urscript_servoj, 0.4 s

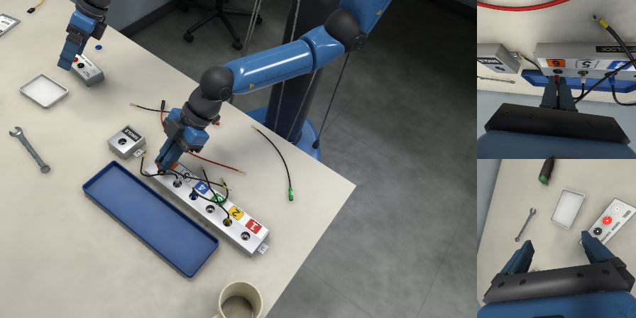R joints 22 -4 109 0 -69 -143, 503 -384 130, 54 -21 -82, -75 -56 -35, 94. L joints -29 9 79 -8 -49 13, 577 -28 64, 61 -21 -77, 32 95 0, 8. Torso joints 750. Camera 905 326 779, -51 -26 -82, -56 83 9
servoj([0.3806, -0.0758, 1.8959, 0.0022, -1.2043, -2.4998]) # right
rq_move(0) # right
servoj([-0.4999, 0.1658, 1.3735, -0.1459, -0.8569, 0.2280]) # left
rq_move(234) # left
set_torso([0.750])

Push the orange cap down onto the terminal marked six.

servoj([-0.4999, 0.1651, 1.3746, -0.1454, -0.8579, 0.2294]) # left
rq_move(255) # left
